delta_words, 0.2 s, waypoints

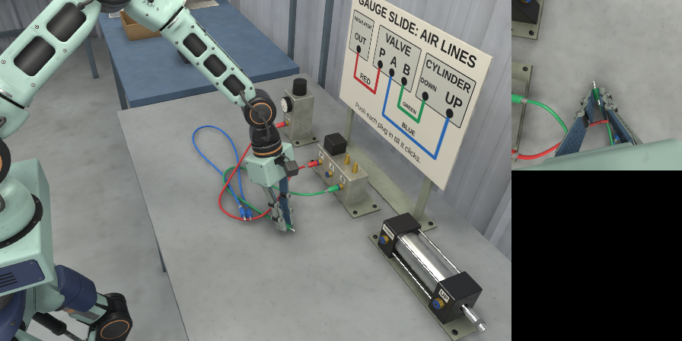R 63 734 703, 21 96 -19, -67 0 -75, 13. Base. Camera 760, 0 64 77, 100 0 0

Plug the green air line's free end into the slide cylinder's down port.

R right 16 up 50 near 14 ccw 12 close 13 B500500500
